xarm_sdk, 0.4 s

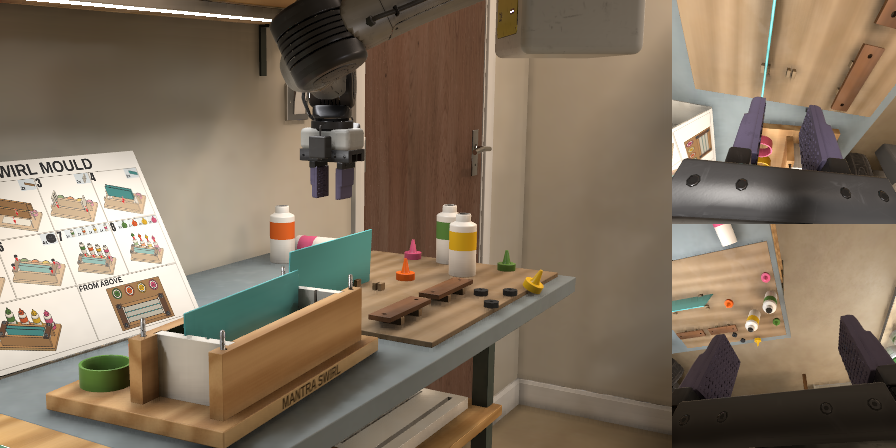R 250 -500 516, 0 0 -100, -49 -87 0, 94. L 371 5 201, 0 0 -100, -87 49 0, 35. Base. Camera 307 1485 388, 4 -99 -16, -100 -4 0
right.set_servo_cartesian([249.8, -500.3, 516.2, 179.8, 0.0, -29.3])
right.set_gripper_position(850)
left.set_servo_cartesian([370.6, 4.7, 201.1, 180.0, 0.2, -119.1])
left.set_gripper_position(312)
base.move(0.0, 0.0, 0.0)

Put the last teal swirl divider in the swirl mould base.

right.set_servo_cartesian([249.7, -500.2, 516.2, 179.9, 0.0, -29.3])
left.set_servo_cartesian([359.7, -41.4, 173.6, 180.0, 0.1, -119.3])
base.move(-0.1, -0.2, 0.0)
